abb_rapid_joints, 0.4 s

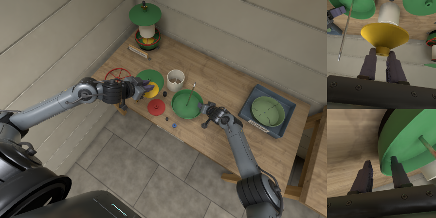R joints 46 5 -69 38 -26 -12 71, 633 14 57, 43 44 -79, -40 88 27, 37. L joints -13 54 -6 129 -32 -41 69, 470 279 296, 74 -20 -64, 26 97 0, 23. Torso joints 537. Base. Camera 207 30 904, 31 19 -93, 54 -84 0
T_ROB_R: MoveAbsJ [46.2,4.6,-69.3,37.9,-26.1,-12.0,71.2], vmax, fine, tool0;
T_ROB_R: g_MoveTo 37.1;
T_ROB_L: MoveAbsJ [-12.9,54.4,-5.6,129.3,-32.3,-41.3,69.1], vmax, fine, tool0;
T_ROB_L: g_MoveTo 23.3;
Set_torso [537.0];
Set_base [0.0,0.0,0.0];

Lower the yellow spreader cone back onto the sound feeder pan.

T_ROB_R: MoveAbsJ [46.1,4.6,-69.2,38.0,-26.1,-12.1,71.2], vmax, fine, tool0;
T_ROB_R: g_MoveTo 81.5;
T_ROB_L: g_MoveTo 0.5;
Set_base [-0.1,0.1,0.0];
